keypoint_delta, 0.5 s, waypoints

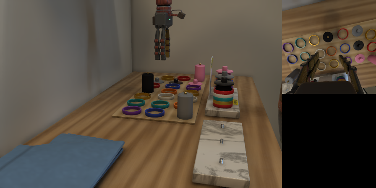R 99 186 1285, 1 100 -1, 42 0 91, 73. Base. Camera 372, 0 27 96, 100 1 0

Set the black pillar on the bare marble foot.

R433552531485500507506500495 B500500500
